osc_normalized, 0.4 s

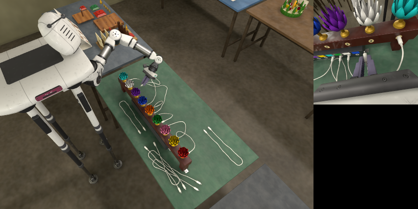R 586 -94 951, -74 -9 -67, -10 99 -2, 10. Base. Camera 53 -1069 2248, 32 47 -82, 81 -58 -2

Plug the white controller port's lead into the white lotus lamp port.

[-0.131, 0.094, -0.095, 0.016, -0.065, -0.158, 1.00, 0.000, 0.000, 0.000]
